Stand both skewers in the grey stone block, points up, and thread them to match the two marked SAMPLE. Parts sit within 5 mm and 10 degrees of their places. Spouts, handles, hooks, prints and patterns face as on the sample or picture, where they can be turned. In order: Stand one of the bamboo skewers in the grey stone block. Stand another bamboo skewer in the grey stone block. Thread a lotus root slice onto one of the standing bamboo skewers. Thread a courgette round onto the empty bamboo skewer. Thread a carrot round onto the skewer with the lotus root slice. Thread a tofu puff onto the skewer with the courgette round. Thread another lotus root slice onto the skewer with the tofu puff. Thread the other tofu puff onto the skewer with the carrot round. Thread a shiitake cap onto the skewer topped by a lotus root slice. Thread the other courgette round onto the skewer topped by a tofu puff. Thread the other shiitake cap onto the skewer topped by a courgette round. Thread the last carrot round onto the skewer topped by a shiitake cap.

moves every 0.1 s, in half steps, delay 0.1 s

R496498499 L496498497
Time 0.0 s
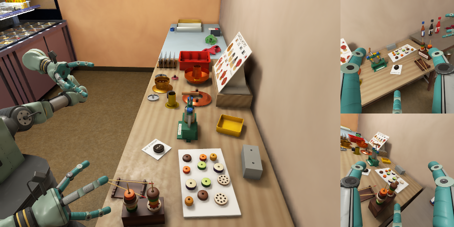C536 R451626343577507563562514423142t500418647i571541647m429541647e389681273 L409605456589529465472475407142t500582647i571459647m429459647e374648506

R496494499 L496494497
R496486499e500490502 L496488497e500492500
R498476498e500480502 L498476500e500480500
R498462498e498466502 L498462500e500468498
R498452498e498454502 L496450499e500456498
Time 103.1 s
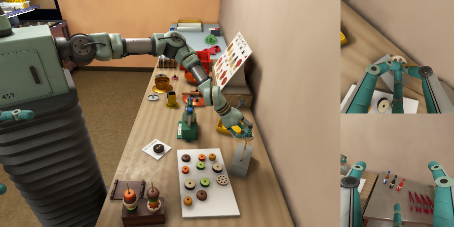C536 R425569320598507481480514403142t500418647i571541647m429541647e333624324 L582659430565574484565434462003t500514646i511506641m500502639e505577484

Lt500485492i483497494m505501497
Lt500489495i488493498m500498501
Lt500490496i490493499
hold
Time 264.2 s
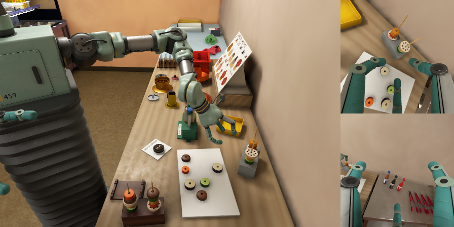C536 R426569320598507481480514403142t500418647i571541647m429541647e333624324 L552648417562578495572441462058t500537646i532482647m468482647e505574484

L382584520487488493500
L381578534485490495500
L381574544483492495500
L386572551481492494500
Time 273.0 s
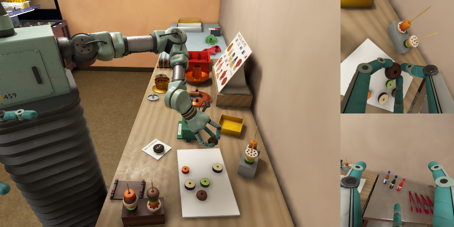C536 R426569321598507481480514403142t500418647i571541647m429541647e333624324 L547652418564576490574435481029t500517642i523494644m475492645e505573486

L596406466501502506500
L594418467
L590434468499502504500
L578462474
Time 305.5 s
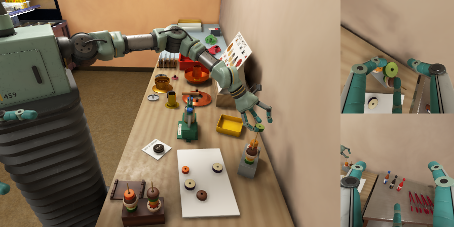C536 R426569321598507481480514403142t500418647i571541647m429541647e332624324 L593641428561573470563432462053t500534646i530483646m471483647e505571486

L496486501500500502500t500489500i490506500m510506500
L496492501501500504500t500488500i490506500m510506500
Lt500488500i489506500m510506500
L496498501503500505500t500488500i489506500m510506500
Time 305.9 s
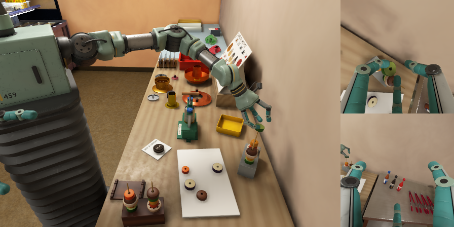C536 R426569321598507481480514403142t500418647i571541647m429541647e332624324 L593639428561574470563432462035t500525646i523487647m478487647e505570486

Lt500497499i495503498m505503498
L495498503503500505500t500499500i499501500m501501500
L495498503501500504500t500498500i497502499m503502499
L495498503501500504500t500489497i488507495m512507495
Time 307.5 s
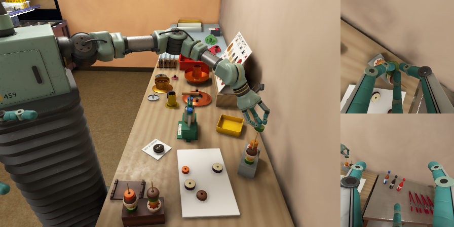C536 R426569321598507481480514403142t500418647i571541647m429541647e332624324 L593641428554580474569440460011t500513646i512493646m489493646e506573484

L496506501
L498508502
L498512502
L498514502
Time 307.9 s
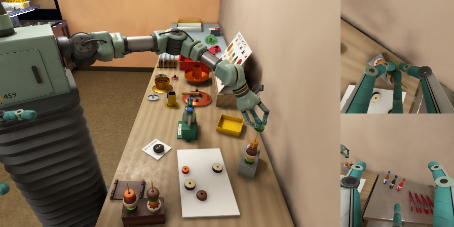C536 R426569321598507481480514403142t500418647i571541647m429541647e332624324 L593642428555579473569439460010t500513646i512494646m489495646e506573483

L498518502i500498501m499496502
L498520500
L498524500i500495501m499493502
L498526500504500503500i501494502m498492503
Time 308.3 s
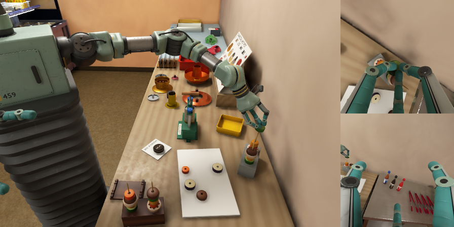C536 R426569321598507481480514403142t500418647i571541647m429541647e333624324 L593643428555579473569439461008t500513646i511498645m489498645e506574483

L498530502i502492503m497491503
L498532502i503491504m496490504
L498536502504502503500i504489505m495488505
L498538502i505488505m495487505
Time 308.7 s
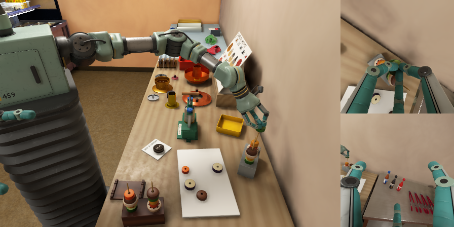C536 R426569320598507481480514403142t500418647i571541647m429541647e333624324 L593644428555579474569439461006t500513646i509500644m490500644e506575482

L498540502i507486506m494486506
L498540500504500503500i507485506m493484506
L498542500i508484507m492483507
L500542500i509483507m492482507
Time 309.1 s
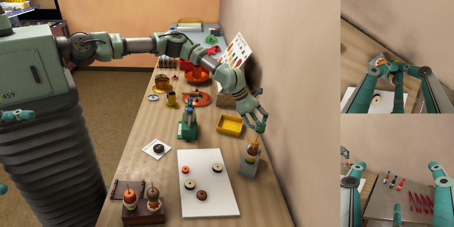C536 R425569320598507481480514403142t500418647i571541647m429541647e333624325 L593646428555579474568439460005t500513646i509500643m491500644e506576482

L500542500i510481507m491481507
L500542502506502503500i510480507m491480507
L498544502i510480507m491479507
L498544502i511481507m490479507
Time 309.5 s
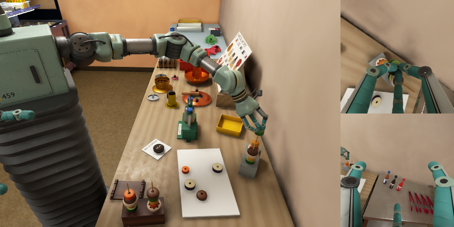C536 R425569320598507481480514403142t500418647i571541647m429541647e333624325 L593648428555579474568439460006t500514646i509496645m491497645e506577481

L498542502i511481506
L498544502i512482506m489481506
L498544502i512482506m488481506
L498546502m487482506
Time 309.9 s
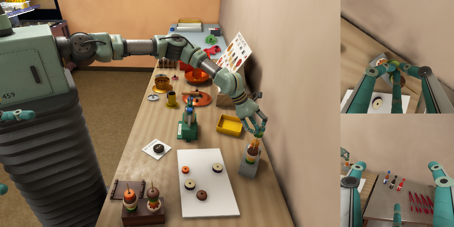C536 R425569320598507481480514403142t500418647i571541647m429541647e333624325 L593650428555579475568439459009t500514646i510493646m491493646e507578480

L498544502i512483506m486482506
L498544502i513483506m485482506
L498544502
L496544501i514484507m484483506
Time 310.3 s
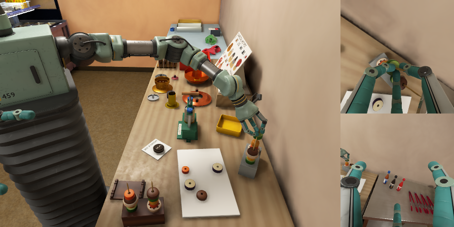C536 R425569320598507481480514403142t500418647i571541647m429541647e333624324 L593653428555579475568439459009t500514646i510492646m491493646e507580479

L496544501i515484507
L496544501m483483507
L498544502504500503500i515485506
L498544502m486486506
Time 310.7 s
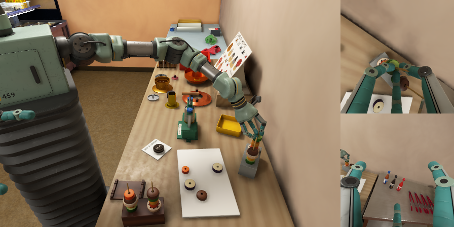C536 R425569320598507481480514403142t500418647i571541647m429541647e333624324 L593655428555580475568440459012t500514646i511492647m488491647e507581478

L498544502i515486506
L499544504m488486505
L499542504m490486505e503516482
L499542504m493488504
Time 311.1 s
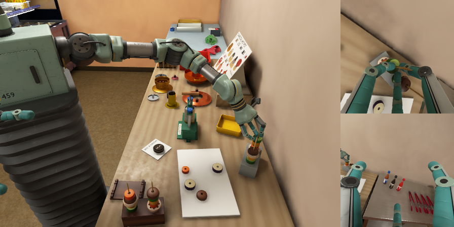C536 R425569320598507481480514403142t500418647i571541647m429541647e333624324 L593657427555580475568440459015t500514646i513494647m484492648e507583478

L498532500i511482506m507507497
Lm511513495
L494528499t500499500i508478506m510512495
Li507476506m508509496
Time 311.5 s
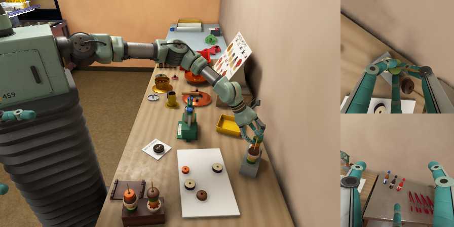C536 R426569320598507481480514403142t500418647i571541647m429541647e333624324 L593660428556580476568440458021t500515647i517501646m481485650e507583477

L496526499t500498500i505474506m508508496
Li504472506m509508495
Li503470506m510509495
Lt500498499i502469506m510509494
Li501468505m511510493
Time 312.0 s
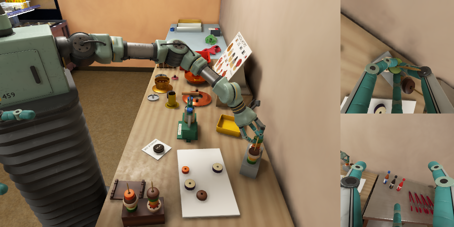C536 R425569320598507481480514403142t500418647i571541647m429541647e333624324 L593660428556579476568440458019t500514647i518503646m483489649e507583476

Li501467505m512510493
L494520499i500465505m513510493
L494514499i499464504m514511492
L496508499497500504500i497463504
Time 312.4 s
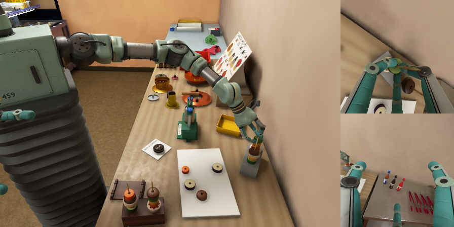C536 R425569320598507481480514403142t500418647i571541647m429541647e333624324 L593660428556579476568440458018t500513647i519503646m484490648e507583476

L496502499i496462503m515512491
L498498502498500502500i495462503
L499496504t500501500i493462502m516512491
L500498502i492466500m516509491
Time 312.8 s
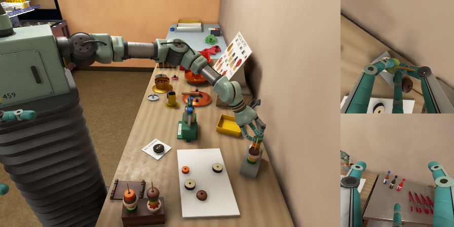C536 R426569320598507481480514403142t500418647i571541647m429541647e333624324 L593658428556579476568439459016t500512646i519493649m485496647e507582477

L502500502500500502500i490468498
L500502498498502502500i494473498m499496501
L500502498i496477498m497494503
L498504498i499482500m495493504
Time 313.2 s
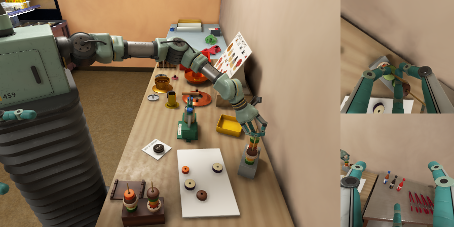C536 R426569321598507481480514403142t500418647i571541647m429541647e333624324 L594656428557579475567439459012t500514647i505477646m495500642e507581478

L496502499498500500500i503487501m495494504
L496502499i505491503m496495503
Li507494503
Li508497503m498499500
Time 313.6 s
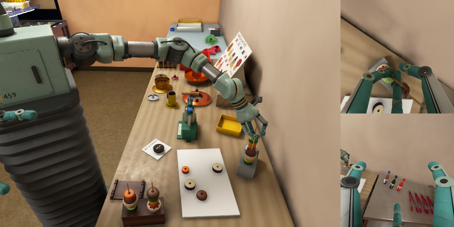C536 R426569321598507481480514403142t500418647i571541647m429541647e333624324 L595656428556579475567438459019t500514646i502474645m489493647e507581478

Li508499504m499501500
Li508500503
Li508501503
Li507502503
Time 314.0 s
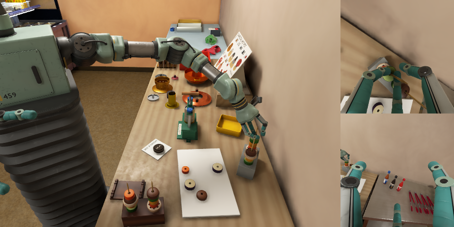C536 R426569320598507481480514403142t500418647i571541647m429541647e333624324 L594656428556579475567438459018t500514646i506478647m488493647e507581478

Li506503502
Li505504502
Li504505501
Li502505500
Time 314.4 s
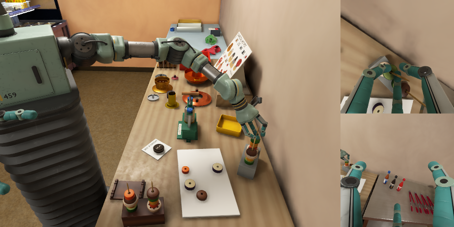C536 R426569321598507481480514403142t500418647i571541647m429541647e332624324 L595657428556579475567438459016t500514646i512483649m488493647e507581478

L496492501i501508498
L496484501i499508498
L494482501i498506498
L490486500498500500500
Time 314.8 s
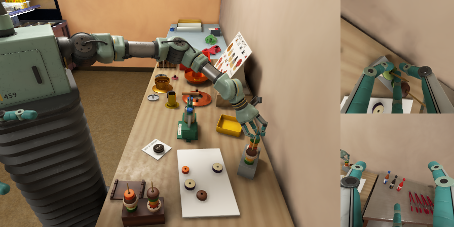C536 R426569321598507481480514403142t500418647i571541647m429541647e332624324 L595656428556579475567438459013t500514646i513491648m488493647e507581478

L486494499
L484498501496500499500
L482500501
L482500501
